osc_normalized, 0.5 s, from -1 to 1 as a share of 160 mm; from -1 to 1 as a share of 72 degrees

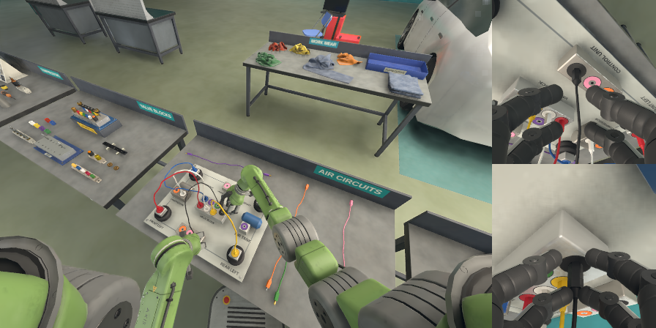R 479 113 87, -18 48 -86, -93 -37 -1, 19, tips 19 -17 147, 18 18 147, -18 11 146, -18 -9 145. L 293 212 187, 39 11 -91, -29 96 0, 19, tips 18 17 147, 18 -17 147, -18 -18 146, -18 18 147. Base. Camera 103 1 894, 63 2 -78, 3 -100 0

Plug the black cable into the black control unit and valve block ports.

[0.036, -0.003, 0.120, 0.002, -0.002, -0.002, 0.70, 0.000, 0.000, 0.000, 0.000, 0.000, 0.000, 0.000, 0.000, 0.000, 0.000, 0.000, 0.000, 0.014, 0.007, -0.006, 0.000, 0.000, 0.000, 0.70, 0.000, 0.000, 0.000, 0.000, 0.000, 0.000, 0.000, 0.000, 0.000, 0.000, 0.000, 0.000, 0.000, 0.000, 0.000]
